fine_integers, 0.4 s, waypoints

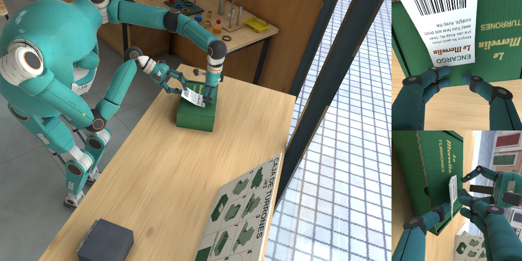R 528 99 134, 86 13 -48, 47 13 87, 14, tips 0 -18 146, 12 12 147, -12 13 147. L 643 130 98, 1 0 -100, -3 100 0, 19, tips 0 18 143, 12 -18 145, -12 -18 145. Base. Camera 847 -929 959, -16 69 -70, 94 32 10
52820,9926,13393,14132,17397,9791,1363,0,-1833,14555,1151,1207,14697,-1152,1273,14685,64346,12964,9754,-485,31361,23,1944,0,1819,14327,1152,-1832,14541,-1151,-1839,14498,0,0,0

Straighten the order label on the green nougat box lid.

52774,10027,13453,14108,17366,9776,684,0,-1784,14558,1151,597,14713,-1152,656,14701,62563,19193,12153,2144,31361,48,2108,0,1977,14534,1151,-1883,14705,-1152,-1927,14681,23,10,4
